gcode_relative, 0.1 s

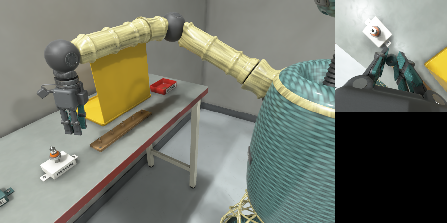R 761 69 120, 11 4 -99, 15 -99 -2, 25. Base. Camera 334 537 502, 21 -83 -52, -98 -22 -4

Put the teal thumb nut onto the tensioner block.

G91 G1 X7.7 Y13.0 Z2.4 A-0.8 B1.0 C3.5 S11.6
